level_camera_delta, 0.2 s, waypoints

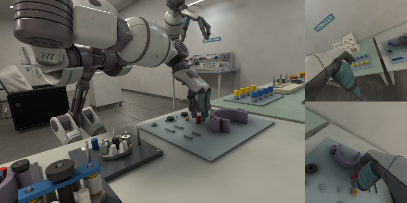R 151 207 629, 0 100 0, 37 0 -93, 14, tips 22 34 153, 23 82 155, 9 55 93. L 248 -106 1103, 0 100 0, -83 0 55, 119, tips 22 14 152, 30 -130 154, 6 -130 154. Camera 241, -2 23 97, 100 7 0

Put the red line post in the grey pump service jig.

R500503500500500500499t500500500i500500500m500500500 L500500500
